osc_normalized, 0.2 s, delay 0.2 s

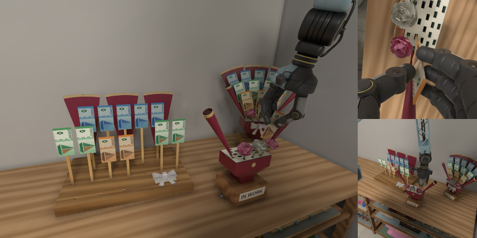R 555 -339 289, 22 7 -97, 97 7 22, 8, tips 0 -15 175, 30 7 175, 0 16 178, -30 11 177. Base. Camera 188 232 490, 82 -47 -33, -49 -87 3

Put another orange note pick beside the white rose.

[-0.013, -0.014, 0.065, 0.000, 0.000, 0.000, 0.70, 0.000, 0.000, 0.000, 0.000, 0.007, -0.006, 0.000, -0.013, -0.007, 0.000, 0.000, 0.000, 0.000, 0.000, 0.000]
